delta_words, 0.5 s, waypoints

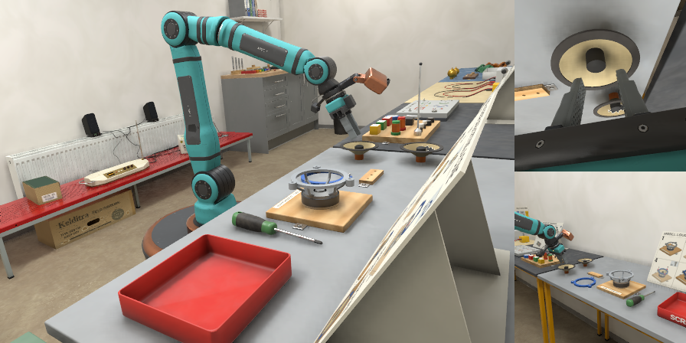R 286 265 1172, 42 88 -22, 47 0 88, 39. Camera 346, -2 30 95, 100 8 0

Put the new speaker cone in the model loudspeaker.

R right 11 down 33 near 11 tipaway 0
